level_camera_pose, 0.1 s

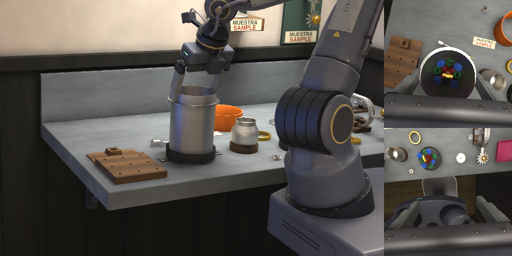R 416 172 1458, 0 100 0, 89 0 46, 110. L 25 346 1391, -21 93 29, 81 0 58, 100. Base. Camera 499, 2 29 96, 100 -6 0
R604543615500600500589500546110 L506586598479593529581500558100 B500500500

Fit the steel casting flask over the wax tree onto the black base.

L506587598480594528581500558110
